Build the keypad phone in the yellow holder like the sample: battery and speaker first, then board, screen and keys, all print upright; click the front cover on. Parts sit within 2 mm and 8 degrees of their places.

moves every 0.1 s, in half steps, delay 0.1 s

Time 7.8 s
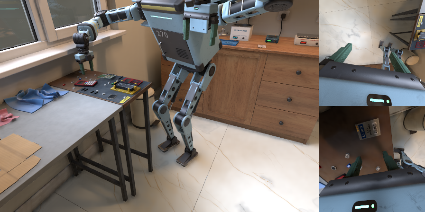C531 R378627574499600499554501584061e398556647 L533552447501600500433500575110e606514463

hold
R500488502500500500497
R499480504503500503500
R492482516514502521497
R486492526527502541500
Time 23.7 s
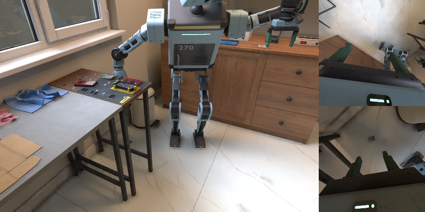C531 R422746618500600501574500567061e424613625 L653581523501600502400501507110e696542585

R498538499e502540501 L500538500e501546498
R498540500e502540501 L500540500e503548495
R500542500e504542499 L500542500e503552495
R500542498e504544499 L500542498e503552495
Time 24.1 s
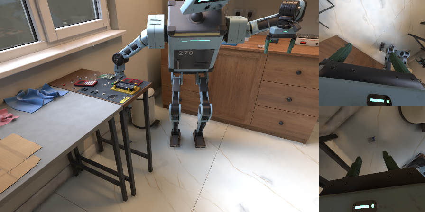C531 R422755618500600501574500567061e425622625 L653590523501600502400501507110e696552584

R500540498e502542501 L500540498e503552495
R502542500e502542501 L500542500e503554495
R502542500e502542501 L500542502e503556495
R500542498e503542503 L500540500e502558493
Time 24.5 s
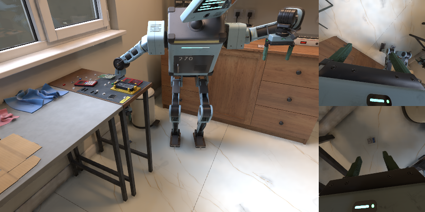C531 R422764618500600501574500567061e426631625 L653599523501600502400501507110e697564582

R500542498e503542503 L500540500e502560491
R500540498e501540506 L500538502e502558493
R500532498e499532513 L500532502498500500500e500552494
R500522498e501522512 L500520502e501536496
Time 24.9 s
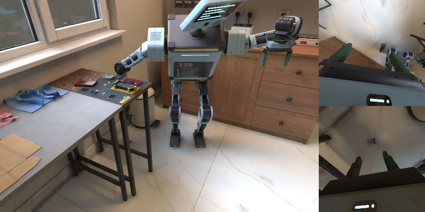C531 R422773618500600501574500567061e426640625 L653608523501600501400501507110e698576581

R500510498e504512509
Re503504505
hold
R500502500
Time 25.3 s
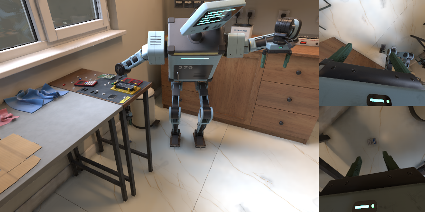C531 R422774617500600500574500567061e427643628 L653609524500600500400500507110e698581580

L500502500
hold
R500504502e502504501 L500506500
R501514504e505516505 L500518498e500514498
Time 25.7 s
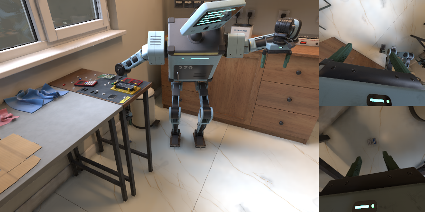C531 R421775617500600500574500567061e427643627 L653609524501600501400500507110e698581580

R501530504e506530507 L500532498e499530496
R500542502e505542503 L500544498502500500500e500552490
R500552500e505552497 L500552498e502570485
R500556500e509556494 L501556498e503582481
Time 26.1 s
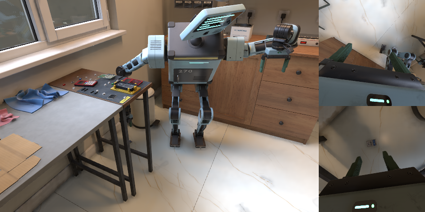C531 R422782618500600501574500567061e428649628 L653617523501600502400501507110e698588579

R500550500e507550496 L500550500e504578483
R498542500e503542497 L500544500e502568483
R500538498e501538498 L500540500e502562485
R500538498e501540498 L500540500e501558487
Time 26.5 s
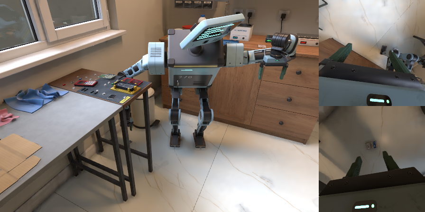C531 R422792618500600501574500567061e429660627 L653627523501600501400501507110e699604575

R500538498e501538498 L500538502e500550494
R500540498e503540497 L500538502e500540500
R500542498e505542495 L500538502e500520516
R500540498e505540495 L500538502e497504528
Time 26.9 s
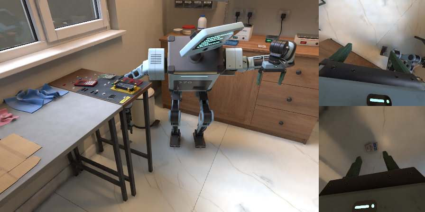C531 R422801618500600501574500567061e429668626 L653636523501600501400501507110e699615573

R500538498e503538495 L500534502498500500500e494494534
R500530498e502530500 L500528500e492490533
R500518498e502520501 L500518500e491480529
R500508502e504508501 Le493478520
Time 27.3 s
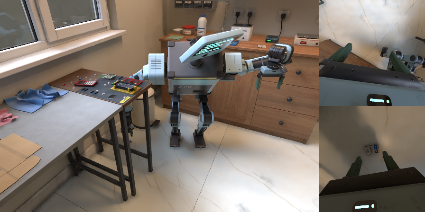C531 R421808617500600500574500567061e430676625 L653643523501600501400501507110e698615580

Re501502498
Re502500500
R500500498 L500502500
hold
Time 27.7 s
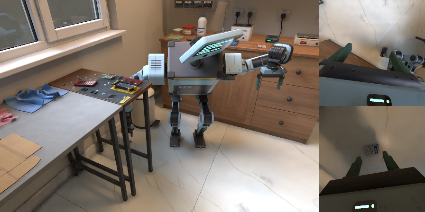C531 R421808617500600500574500567061e430677626 L653643524500600501400500507110e697612582

R502506500500500498500
R500514500
R498524500498502500500e505524480
R498532500e520534489
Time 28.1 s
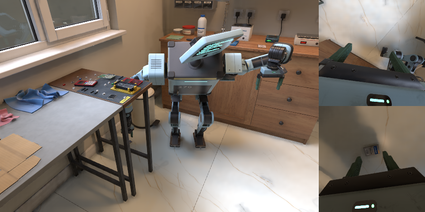C531 R421810617500600500574500567061e430678623 L653643524500600501400500507110e697612582

R498532500e528536495
R498526500e527530501
R500518502e524522504
R500512502e515514502
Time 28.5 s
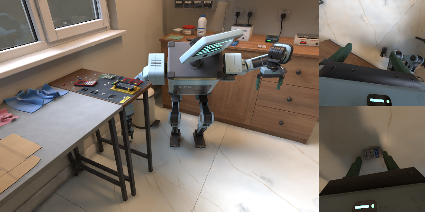C531 R421816617500600499575500567061e435685622 L653643524500600501400500507110e697612582

R500506500e509508502
R500502500500502500500e504504501
Re502502501
hold
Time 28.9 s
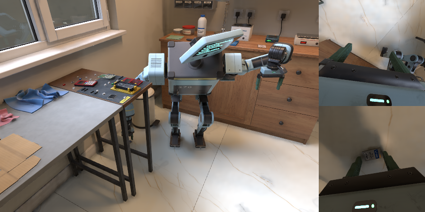C531 R421817617500600499575500566061e437687623 L653643524500600501400500507110e697612582

hold
hold
R500508500
R500514500
R502514500
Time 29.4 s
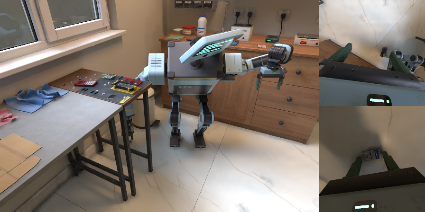C531 R421818617500600499575500566061e438688623 L653643524500600501400500507110e697612582

R500510500
R500506500
hold
hold
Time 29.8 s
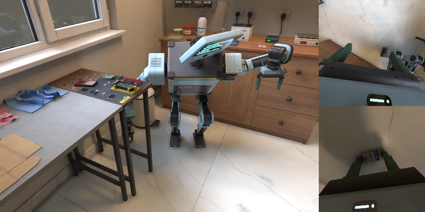C531 R422820617501600499575500566061e441691622 L653643524500600501400500507110e697612582

hold
hold
hold
R498500499
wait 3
R500500500500500500497
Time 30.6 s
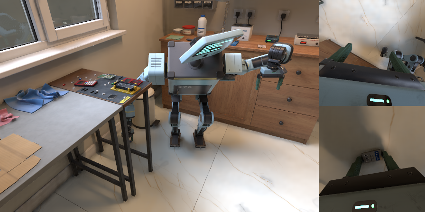C531 R421820617500600499575500566061e441691622 L653643524500600501400500507110e697612582

hold
R500500500500500500497
hold
R500500500500500500497
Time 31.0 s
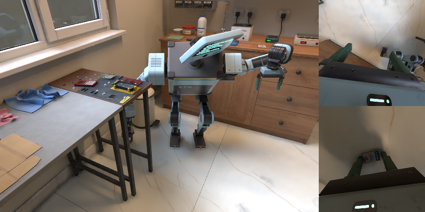C531 R421820617500600499575500566055e441691622 L653643524500600501400500507110e697612582

hold
R500500500500500500497
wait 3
L500498500
R500496500 L500494500e499490502
R500488500e491486498 L500488500e496478507
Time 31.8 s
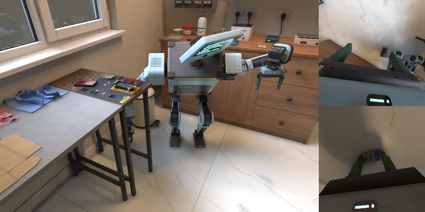C531 R421820617500600499575500566052e441691622 L653643524500600501400500507110e697612582

R500480500e487476499 L500480502e496470507
R500472500e488470501 L499472502e498466507
R502466500e488464503 L500466500e497460505
R500458498e484456502 L500458500e497454505
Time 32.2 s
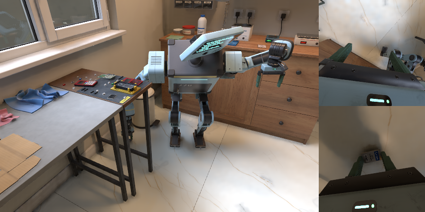C531 R421815617500600499575500566052e439686622 L653638524501600501400501507110e696606584

R501452498e480448501 L500450500e498448507
R500446498e474442496 L500444502e496442507
R501450498498500499500e481446497 L500448502e498444507
R500456498e494456500 L500456500498500500500e500450506
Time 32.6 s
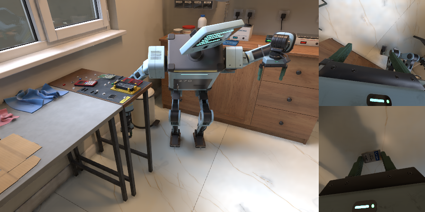C531 R421805617500600499575500566052e434675622 L653627524501600501400500507110e695595585

R500458498e499458502 L500458500e500448506
R501456498e499456504 L500456500e499446504
R501456498e499456504 L498456500e499446504
R500456500e499456504 L500456500e499446504
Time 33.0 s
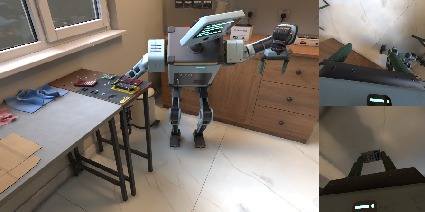C531 R421795616501600498575500566052e433665622 L653617524500600500400500507110e695584586

R500460498e503460503 L500458500e500446506
R500458498e503460503 L500458500e497446505
R501456498e499456502 L500456500e497444505
R500458500e499458504 L500456500e497446505
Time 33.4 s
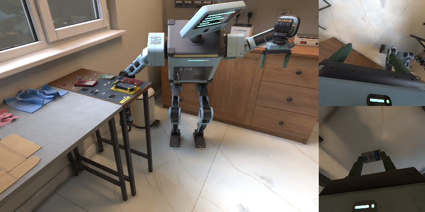C531 R421786616501600498575500566052e433656623 L653608524500600500400500507110e694572587

R500464498e505466505 L500462500e499452504
R500464500e507466504 L500464500e499452504
R500458500e500458502 L500460498e497446505
R500458500e500458502 L500458498e497446505
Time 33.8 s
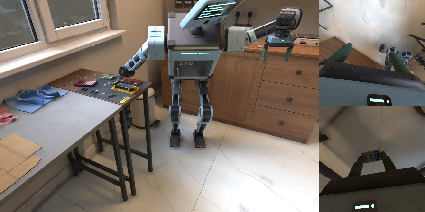C531 R421778616501600498575500566052e434648624 L653599524500600500400500507110e694561588

R500460500e503460503 L500460500e497450505
R502458500e499458502 L500458500e497448505
R500458502e499458502 L500458500e497448505
R498460500e501460504 L500460498e497450503
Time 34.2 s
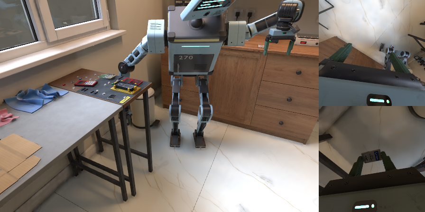C531 R421768616501600498575500566052e434639625 L653590524500600500400500507110e693549589

R500462502e503462503 L500462498e499454502
R500458500e499458502 L500460500e497452503
R500456498e496456501 L500456500e497450503
R500456500e496456501 L500456500e497450503
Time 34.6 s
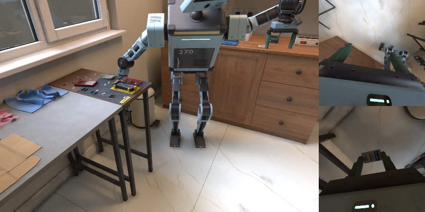C531 R421760616501600498575500566052e434630625 L653582524500600500400500507110e692538590

R500458500e496456501 L500458498e497450503
R500458500e496458501 L500458498e497452503
R500456500e494456501 L500456500e497452503
R500456502e492454500 L500456500e497452503
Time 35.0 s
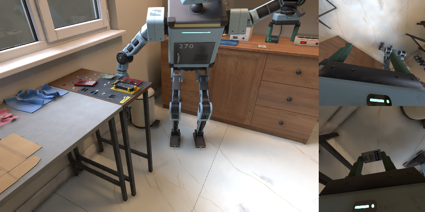C531 R421751616501600498575500566052e433621626 L653572524500600500400500507110e692528590

R500460502e496458501 L500460500e497456503
R500460500e499460502 L500462500e498458500
R500456500e496456501 L500458500e496454501
R500456500e494454501 L500456498e496452501
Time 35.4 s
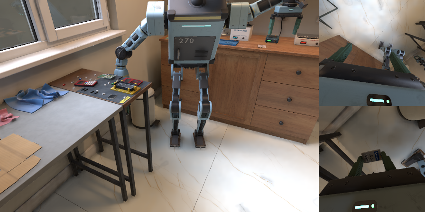C531 R421741616501600498575500566052e432612626 L653564524500600500400500507110e691518591

R500460500e496458501 L500458498e496454501
R500462502e500462502 L500462500e498458500
R500466502e507468504 L500468500e500458502
R500472502e512476505 L500476500e500464500
